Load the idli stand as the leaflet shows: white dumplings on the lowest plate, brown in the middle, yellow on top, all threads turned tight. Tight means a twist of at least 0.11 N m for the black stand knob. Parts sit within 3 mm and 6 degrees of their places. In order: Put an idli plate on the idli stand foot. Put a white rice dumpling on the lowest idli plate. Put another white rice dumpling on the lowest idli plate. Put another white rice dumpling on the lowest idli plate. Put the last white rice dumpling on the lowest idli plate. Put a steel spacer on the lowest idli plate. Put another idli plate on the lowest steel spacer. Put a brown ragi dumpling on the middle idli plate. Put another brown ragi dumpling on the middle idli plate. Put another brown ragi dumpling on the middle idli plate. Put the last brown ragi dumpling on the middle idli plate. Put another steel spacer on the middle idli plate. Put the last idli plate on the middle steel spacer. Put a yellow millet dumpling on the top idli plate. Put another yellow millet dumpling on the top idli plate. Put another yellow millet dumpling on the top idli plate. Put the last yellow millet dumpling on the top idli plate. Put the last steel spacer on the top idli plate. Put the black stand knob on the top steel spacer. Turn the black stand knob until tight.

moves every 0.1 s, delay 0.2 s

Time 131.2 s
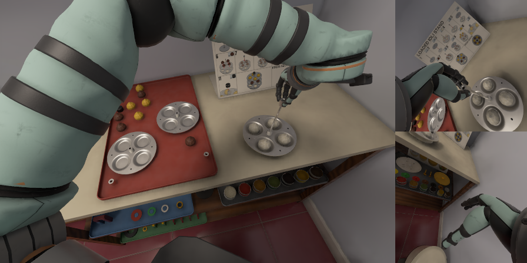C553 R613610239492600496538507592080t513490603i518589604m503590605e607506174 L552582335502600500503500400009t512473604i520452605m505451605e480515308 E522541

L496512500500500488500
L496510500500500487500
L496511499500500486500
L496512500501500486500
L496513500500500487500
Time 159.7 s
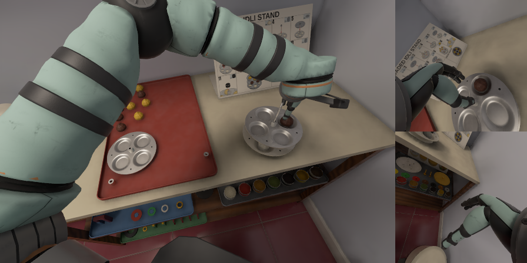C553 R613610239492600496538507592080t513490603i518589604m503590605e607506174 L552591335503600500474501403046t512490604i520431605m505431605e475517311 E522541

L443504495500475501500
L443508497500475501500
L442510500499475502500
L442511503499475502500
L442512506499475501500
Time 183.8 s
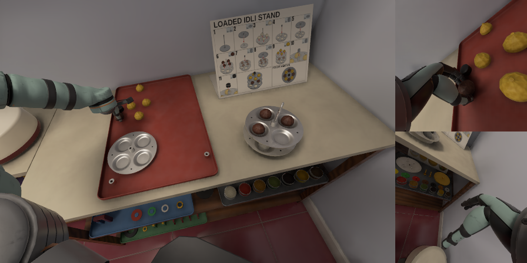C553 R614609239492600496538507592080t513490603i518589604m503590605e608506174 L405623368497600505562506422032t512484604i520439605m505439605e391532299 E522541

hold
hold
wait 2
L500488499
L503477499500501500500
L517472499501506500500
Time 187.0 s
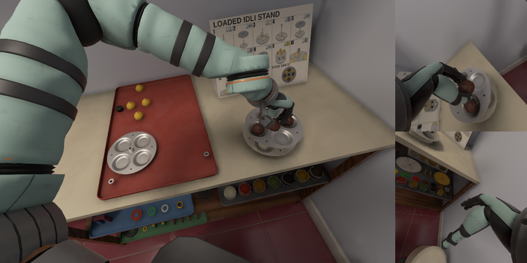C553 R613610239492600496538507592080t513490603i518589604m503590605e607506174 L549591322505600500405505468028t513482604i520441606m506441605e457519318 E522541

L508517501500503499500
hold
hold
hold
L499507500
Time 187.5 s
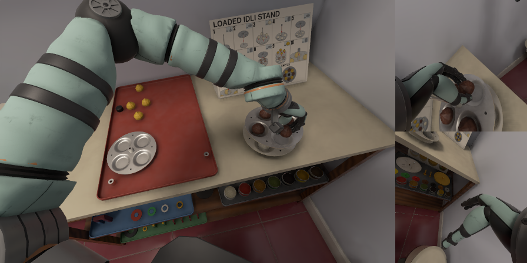C553 R613609239492600496538507592080t513490603i518589604m503590605e607506174 L555598322506600500403505475028t512482604i520441606m506441605e463525319 E522541

L500514500t502494499
L500514500500500499500
L499510499t501495499i500503499m500502500
L499505498t500498500i500501500m500501500
Lt499500500i500499500m500499500
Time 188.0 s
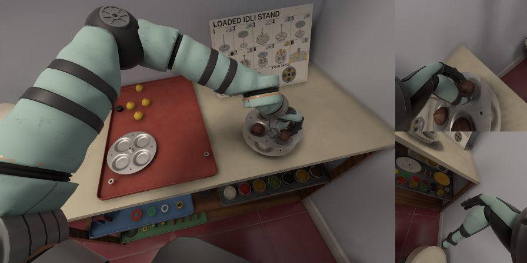C553 R613609239492600496538507592080t513490603i518589604m503590605e607506174 L555605322506600499403506475028t512482604i520441606m506441605e463529319 E522541

Lt499501500i500499500m500498500
Lt499502500i500498500m500498500
Lt500502500i500498500m500497500
Lt500502500i500498500
Lm500499500
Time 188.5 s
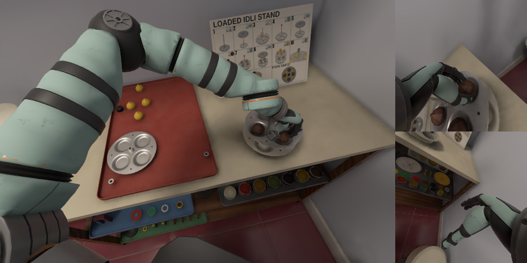C553 R613609239492600496538507592080t513490603i518589604m503590605e607506174 L556605322506600500403506475033t512484605i521439606m506439605e464530319 E522541

Lt500502500i500498500m500499500
L498497500t500502500m500499500
L498495500i500498500
L499493499t501502500i500497500m500497500
L499493499
hold
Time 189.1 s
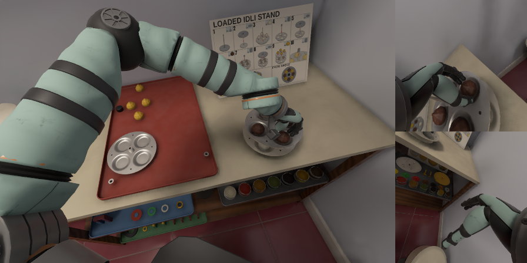C553 R613609239492600496538507592080t513490603i518589604m503590605e607506174 L556604322507600500403506475039t512487605i521435606m506436605e463529319 E522541

hold
hold
L498486499
L497475498501498500500t500496500i499503500m500503500
L489473496501493501500t500494500i499506500m500505500
L480476495501487501500m500505500
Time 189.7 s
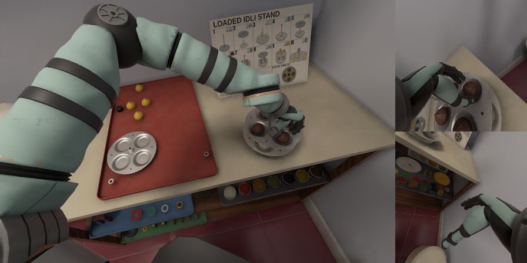C553 R613609238492600496538507592080t513490603i518589604m503590605e607506173 L555599322506600500403506475042t512488605i521434606m506434605e462525318 E522541

L474482494502483501500t500498500i500502500m500501500
L471488494503480502500t501494499i500503499m500503499
L468492494503478502500t500499500i500502500m500501500
L467495494502477503500t500496499i500504499m500503499
L466497495502476503500t500501500i501500500m500501500
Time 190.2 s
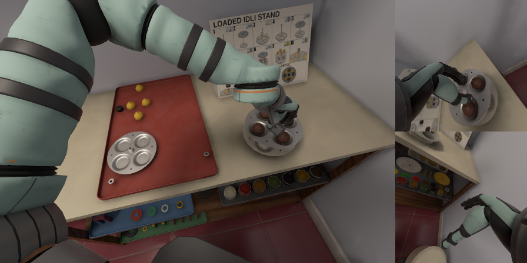C553 R614609239492600496538507592080t513490603i518589604m503590605e607506174 L543590320504600505415506448029t513481604i520440605m506439605e454514316 E522541

L466500495502476504500i500499500
L466501496502476504500
L466501497502476504500
L466503499501476504500
L465504500501476505500
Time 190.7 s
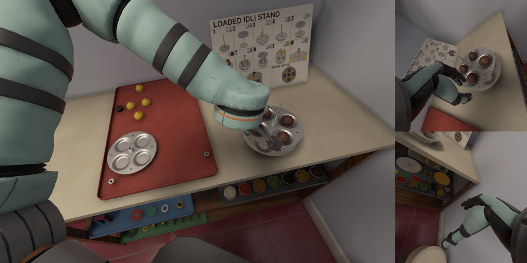C553 R614609239492600496538507592080t513490603i518589604m503590605e607506174 L525590318496600509446505416028t513481604i520440605m506440605e453507313 E522541

L465505500501476505500
L466506500501476505500
L466506501500476504500
L465507502499476504500
L465508502499476505500
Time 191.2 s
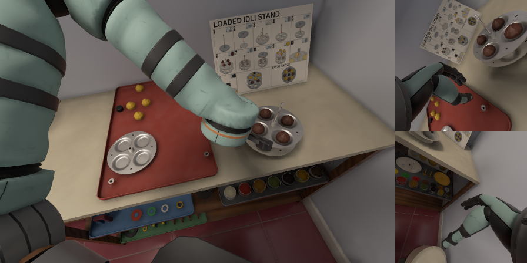C553 R614609239492600496538507592080t513490603i518589604m503590605e607506174 L507592318485599506488504401028t513481604i520440605m506440605e453505312 E522541

L464508502499476505500
L465508501499476504500
L464509500498476504500
L464509500498476504500
L463508499498476504500
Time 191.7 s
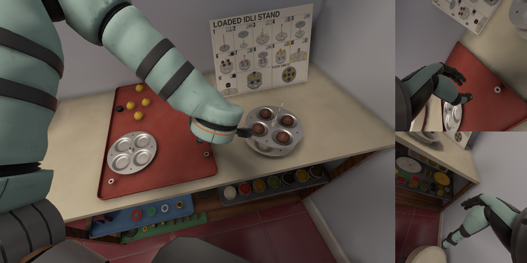C553 R614609239492600496538507592080t513490603i518589604m503590605e607506174 L488597319478598496532503405028t513481604i520440605m506440605e448508314 E522541

L463508498498476503500
L463508497497476503500
L462507495497476503500
L461507493497477503500
L461506490497477502500
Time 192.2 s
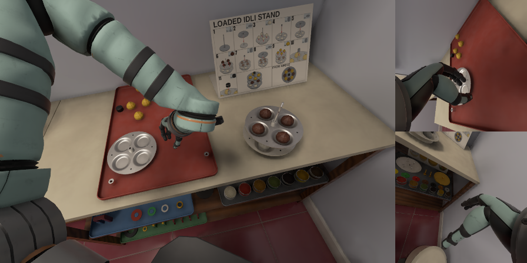C553 R614609239492600496538507592080t513490603i518589604m503590605e608506174 L468602317478596481571502430028t513481604i520440605m506440605e436513316 E522541

L461506488497476502500
L460506486496477501500
L459506483496477501500
L459505481496477501500e455515485
L459505480496477501500e451519480
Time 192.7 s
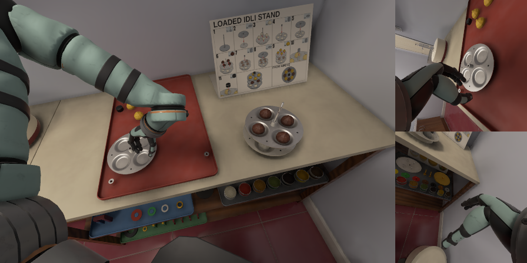C553 R614609239492600496538507592080t513490603i518589604m503590605e608506174 L447606311488593467595501468028t513481604i520440605m506440605e416518312 E522541

L459506479496477501500e451516474
L461508478496479500500e457515471
L468512481497483500500e468514476
L477513485498488500500
L488508492499494500500
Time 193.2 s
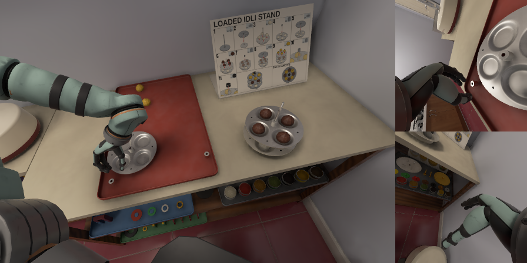C553 R614609239492600496538507592080t513490603i518589604m503590605e608506174 L426610299504590458600500510028t513481604i520440605m506440605e392527298 E522541

hold
hold
L500499499
L500501499
L500509499
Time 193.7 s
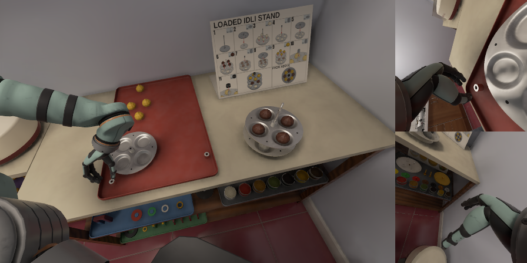C553 R614610239492600496538507592080t513490603i518589604m503590605e608506174 L421614297508590457598500518028t513481604i520440605m506440605e389528296 E522541

L501518499t500498500i500502500m500502500
L501519500t500496500i500505500m500504500
L500514500m500504500
L500507499t500496500i500505500m500504500
Lt500496500i500505500m500504500
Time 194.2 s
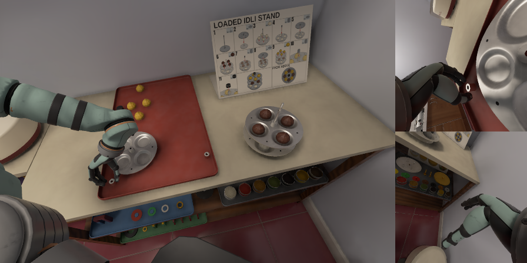C553 R614610239492600496538507592080t513490603i518589604m503590605e608506174 L422622297507590457598500518023t513479604i520443605m506443605e393532301 E522541

Li500505500m500504500
Lt500497500i500505500m500504500
Lt500496500m500504500
Lt500501500i500500499m500504500
Lm500505500
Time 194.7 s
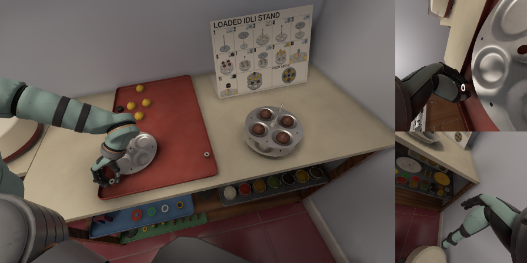C553 R614610239492600496538507592080t513490603i518589604m503590605e608506174 L422623297508590457598500518013t513475604i520449606m506449605e393532301 E522541

Lm500505500
Li500499500m500505500
Lt500498500m499500500
Lt500494499i500501500m499501499
hold
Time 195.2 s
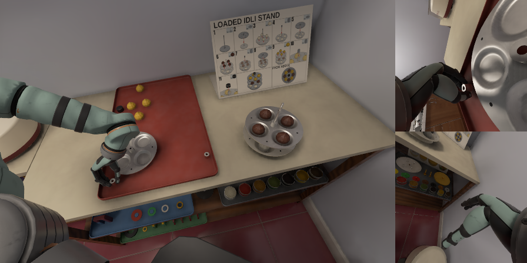C553 R614610239492600496538507592080t513490603i518589604m503590605e608506174 L422623297508590457598500518012t513476605i520449605m506455605e393532301 E522541

hold
Li500502500
L500499500
Lm500501500
Li499503499
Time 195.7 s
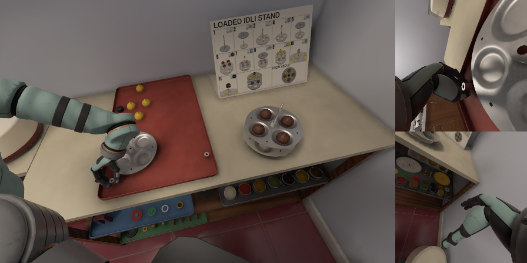C553 R614610239492600496538507592080t513490603i518589604m503590605e608506174 L422623297508590457598500518009t512473604i520448605m505455605e393532301 E522541

hold
L499493499
L499483499
L508475503500504500500
L522472509500510501500
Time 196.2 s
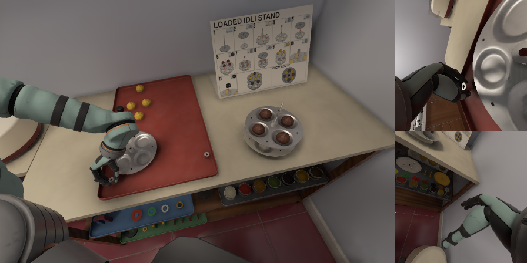C553 R614610239492600496538507592080t513490603i518589604m503590605e608506174 L422620297508590457598500517008t512473604i520449605m505456605e392531299 E522541

L535474515500516501500t501496499i500503499m500501499
L545479519500521500500
L549482519500523500500t502495499i499504499m500502499
L549483517500524500500t502494499
L548484515500524500500
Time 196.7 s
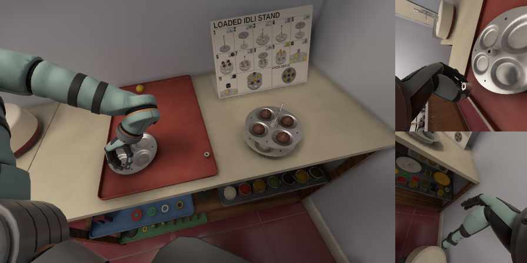C553 R614610239492600496538507592080t513490603i518589604m503590605e608506174 L441607306493590457599501485007t512472604i520449605m505456604e408526311 E522541

L547484513500524499500t501495499i499505499
L545483510500524499500i499506498m500501500
L544483508501524499500
L543482507501524499500
L542482506500524499500
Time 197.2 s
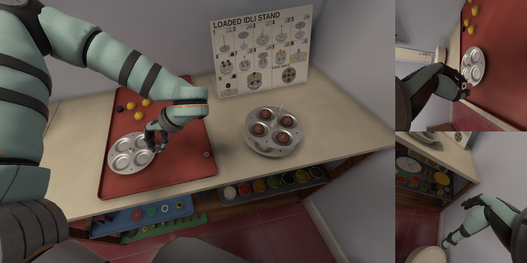C553 R614610239492600496538507592080t513490603i518589604m503590605e608506174 L467599313474590465582501442006t513472604i520449605m505458604e436518318 E522541

L541482505500524499500
L540481504501524499500
L540481503501524499500
L539482503500524500500
L539482504500524500500
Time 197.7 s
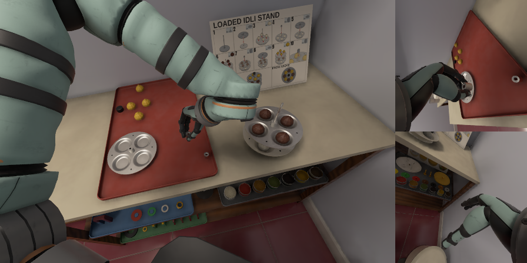C553 R614610239492600496538507592080t513490603i518589604m503590605e608506174 L490589316462590481547501412006t513472604i520449605m505458604e456508313 E522541

L538482505500524499500
L538482505500524499500
L537483506500524499500
L537483508500525499500
L537484509500525498500
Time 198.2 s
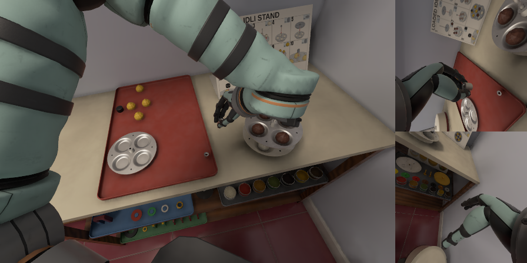C553 R614610239492600496538507592080t513490603i518589604m503590605e608506174 L512580320457590500503501400006t513472604i520449605m505458604e467502307 E522541

L536485510501524498500
L536486511501524499500
L537487513500524499500
L536489514500525498500
L535492515500524498500
